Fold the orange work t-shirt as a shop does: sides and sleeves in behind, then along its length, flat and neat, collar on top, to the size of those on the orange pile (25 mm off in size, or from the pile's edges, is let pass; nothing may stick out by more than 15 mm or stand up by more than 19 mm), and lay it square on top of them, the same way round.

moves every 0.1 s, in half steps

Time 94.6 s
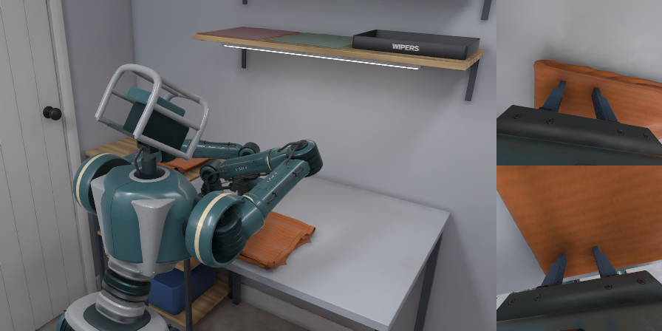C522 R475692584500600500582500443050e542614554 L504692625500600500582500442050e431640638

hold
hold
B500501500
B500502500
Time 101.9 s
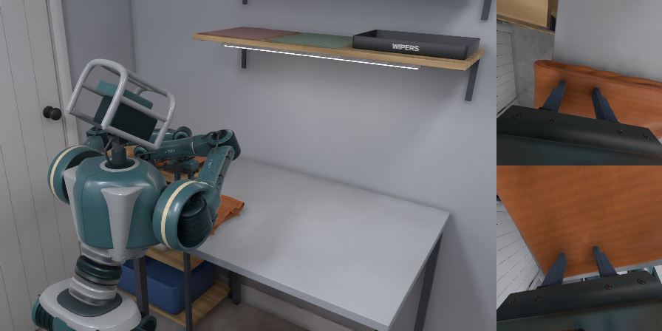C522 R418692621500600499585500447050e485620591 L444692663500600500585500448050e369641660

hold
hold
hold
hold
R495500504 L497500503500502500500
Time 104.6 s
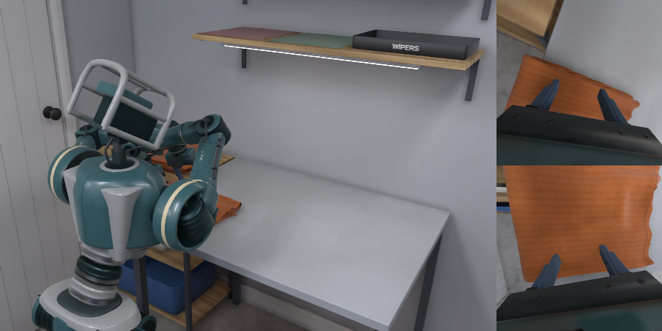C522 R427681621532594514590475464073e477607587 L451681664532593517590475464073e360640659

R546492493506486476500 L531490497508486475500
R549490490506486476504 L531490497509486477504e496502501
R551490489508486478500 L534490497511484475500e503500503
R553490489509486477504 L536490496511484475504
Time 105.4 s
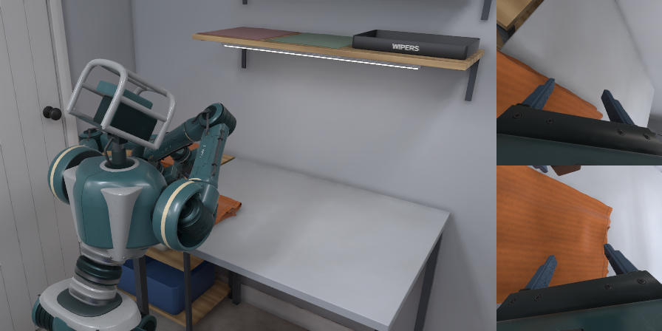C522 R450677617557575533582447478089e481597581 L467677663557573538582447478089e363644659

R559490487506488476500 L537488495511484475500
R558490488508488478500 L537488495509486477500
R548492491506490482500e503478482 L530492496507488481500
R533494493504492486500 L522494498507492486500
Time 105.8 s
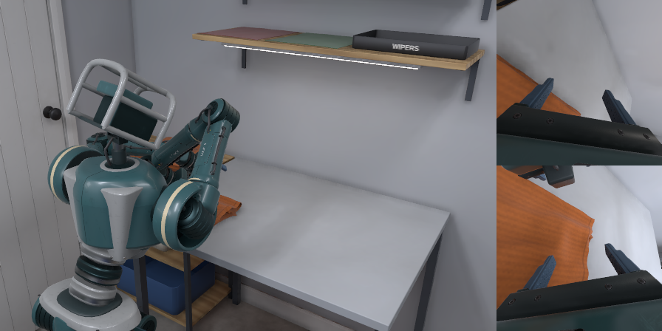C522 R462675615565564542575436482093e484592576 L474674662563560549574435483093e369649660

R517496496 L512498498504496492500
R506500498500498497503 L504500499500498497503
R500500500 L500500500500500500500
hold
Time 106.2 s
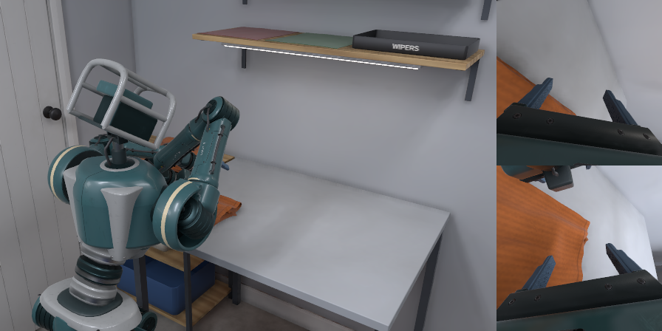C522 R465674614566561544573433484096e484591576 L476674661564557551572433484096e370650660

hold
hold
B497502499
B489508497
B478516495
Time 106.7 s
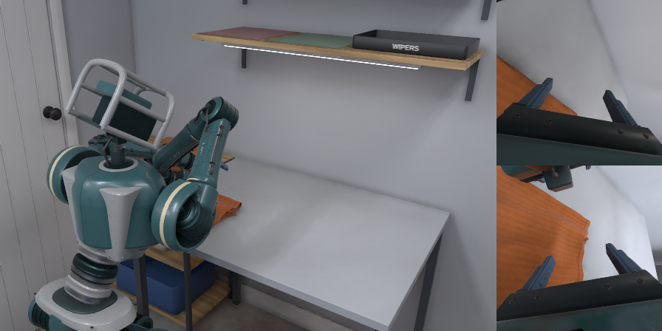C522 R463674613566561543573434483096e482591574 L474674661565557551572433483096e369650659

B468523493
B461528491
B458531489
B458531489
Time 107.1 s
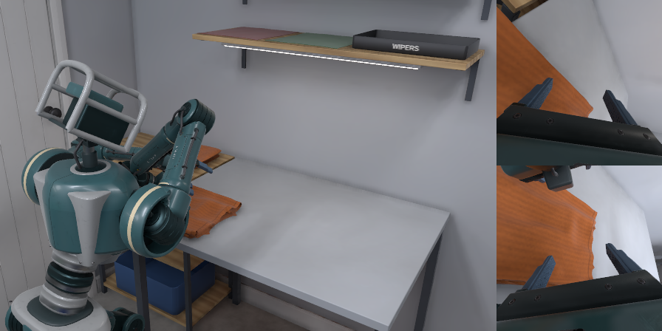C522 R446674605567561542572433481096e464591566 L459674652566557549572433481096e354650654

B461528490
B468523492
B478516495
B489508497
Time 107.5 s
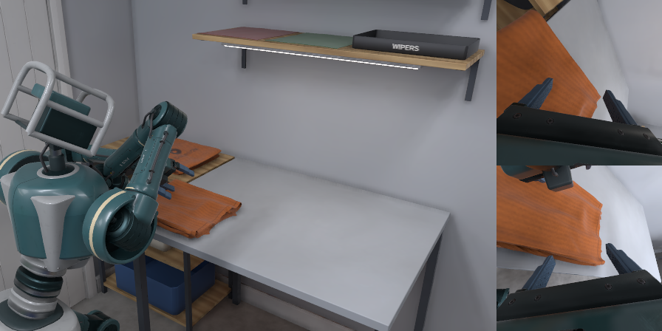C522 R431674598568561540572433480096e448591559 L445674645567557548571433479096e340650649

B498503499
B501503498
B501507497
B500511495
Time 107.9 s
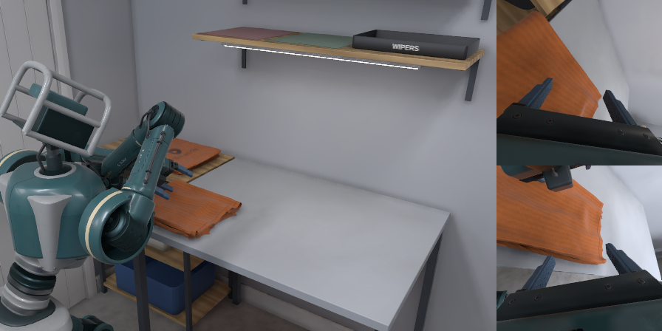C522 R430674599568561540572433479096e447591559 L444674645567557547571433479096e339650650

B499515493
B499519491
B499522489
B499525488
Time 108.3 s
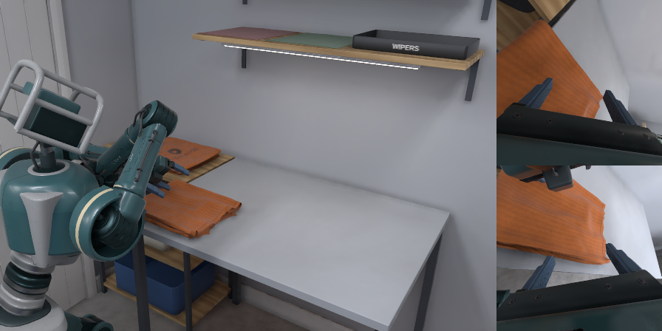C522 R426674602569561538571433477096e441591562 L441674648569557545571433477096e336650656

B499527487
B499530486
B499532484
B499534483
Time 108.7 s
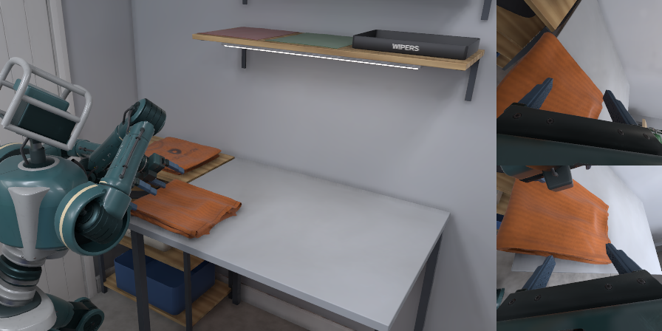C522 R418674607571561535570433474096e432591566 L435674653571557542570433474096e331650665

B499535483
B499537483
B499538482
B499539481
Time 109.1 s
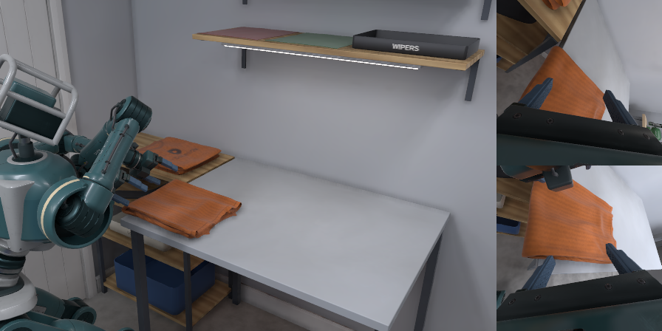C522 R410674614573561531569433471096e421591573 L429674659573557539568433470096e325650676

B499539481
B499539481
B499538481
B499538482
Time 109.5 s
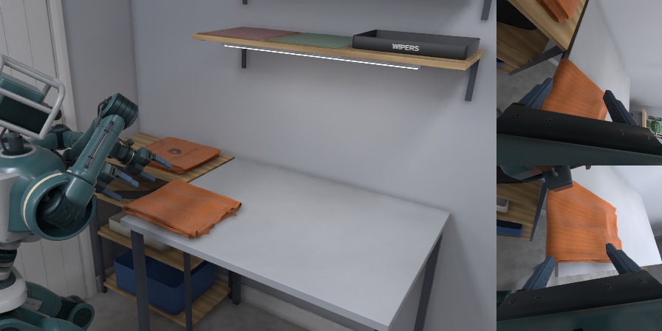C522 R401674622574561527567433467096e410591580 L423674665575557534566433467096e320650689

B499537482
B499535483
B499533484
B499532485
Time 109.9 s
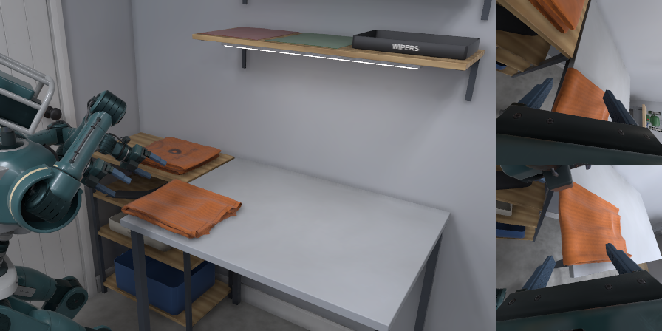C522 R393674630576561523565433463096e400591587 L418674672576557530564433463096e316650701

B499530485
B499527487
B499524488
B500521490
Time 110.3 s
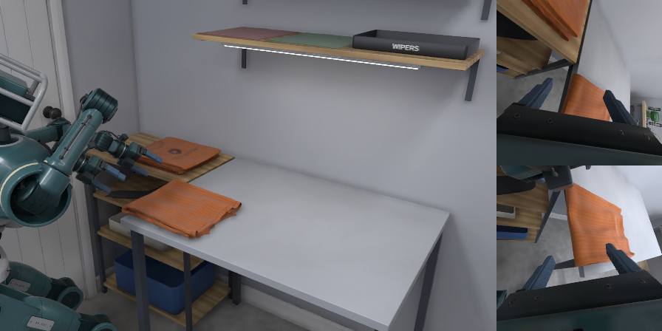C522 R388674636577561520563433461096e393591593 L414674677578557527563433461096e314650710

B500518491
B499514493
B499511495
B500507497
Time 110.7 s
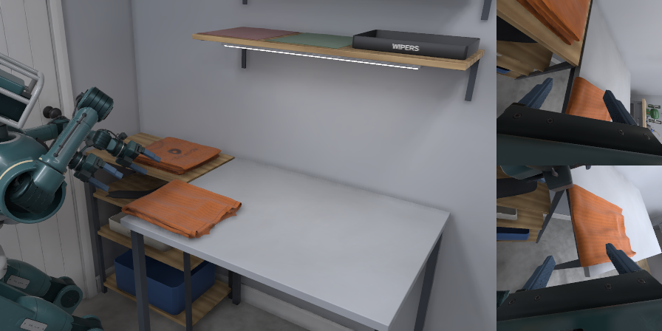C522 R385674639577561518562433459096e389591597 L412674680578557525562433459096e312650715

B500504498
hold
hold
hold
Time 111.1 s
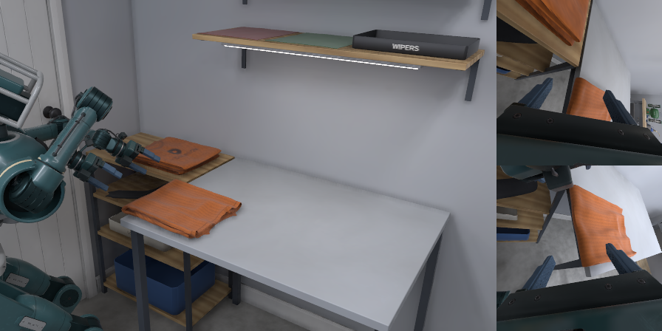C522 R384674640577561518562433459096e389591597 L411674680578557525562433459096e312650716

hold
R506506498499500498500 L504506499499500498500
R512514495497500497500 L510514497497500497500
R515524493495500494500 L518524493495500494500
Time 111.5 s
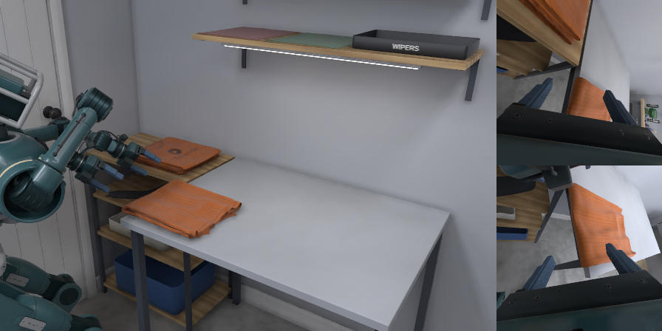C522 R386676639578560517561432460096e389592598 L413676680579556524561431460096e313651715

R519528492495500491500 L522528492495500491500
R522530489494500490500 L522530492494498490500
R522532489494500490500e505528522 L521532490494498490500
R522532489495498491500e520538520 L521532490495500491500
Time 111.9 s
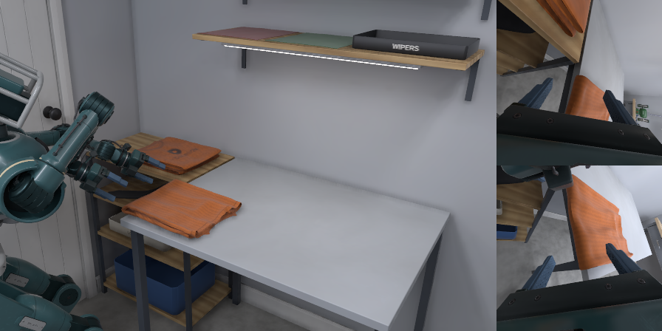C522 R391683637582555515556426463096e388596602 L418683678583551523556425464096e314657714

R519534489496498493500e518536519 L519532489495500494500
R517534489496500495500e520538515 L517534489496500495500
R514536491e527544511 L514536491
R515536490e525538508 L514536491
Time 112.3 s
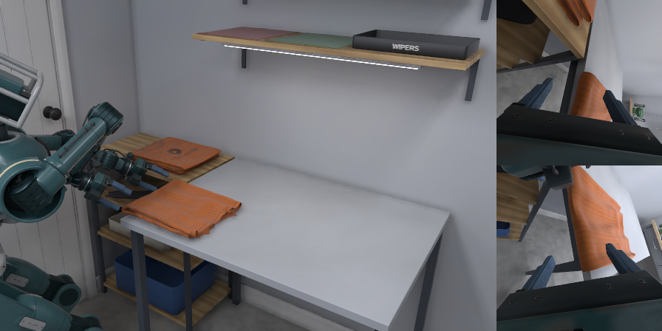C522 R394690635584553514554423465096e393605605 L421690676584549522554423465096e316663711

R515534487 L517534489
R521524482 L521526485
R529516481 L529514478
R532508479 L533506477e536504480
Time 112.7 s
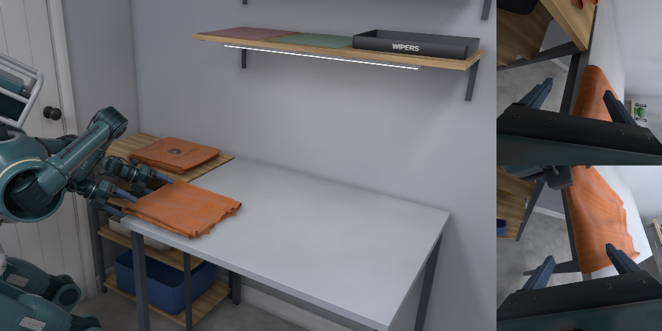C522 R400695632584553514554423465096e397608605 L427695672584549522554423465096e321667708

R532504479 L533502480e534500482
R526502481 L526500484e527498485
R518500487 L518500487e519498489
R510500494 L509500492
